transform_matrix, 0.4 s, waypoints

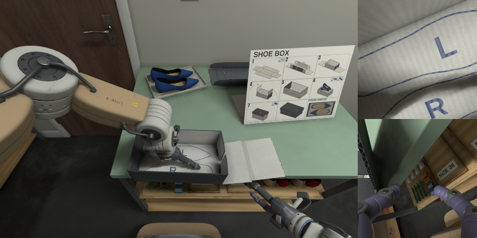R 269 -247 787, 72 38 -59, -38 -49 -78, 44, tips 0 -30 146, 0 31 147. L 381 25 796, 25 -9 -96, -37 -93 -1, 126, tips 0 102 126, 0 -103 128. Base. Head 0 50. Camera 94 -2 1371, 64 0 -77, 0 -100 0
right matrix: 0.585 -0.381 0.716 0.269 -0.784 -0.492 0.379 -0.247 0.208 -0.783 -0.587 0.787; gripper: 0.044; thumb: 0.000 -0.030 0.146; index: 0.000 0.031 0.147
left matrix: 0.894 -0.373 0.248 0.381 -0.361 -0.928 -0.093 0.025 0.265 -0.006 -0.964 0.796; gripper: 0.126; thumb: 0.000 0.102 0.126; index: 0.000 -0.103 0.128
base: 0.000 0.000 0.000
head: 0.001 0.871

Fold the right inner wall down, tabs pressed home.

right matrix: 0.747 -0.326 0.580 0.280 -0.651 -0.539 0.535 -0.257 0.138 -0.777 -0.614 0.868; gripper: 0.059; thumb: 0.000 -0.043 0.146; index: 0.000 0.036 0.147
left matrix: 0.891 -0.382 0.244 0.379 -0.372 -0.924 -0.088 0.026 0.259 -0.012 -0.966 0.787; thumb: 0.000 0.097 0.130; index: 0.000 -0.094 0.134
head: -0.001 0.871
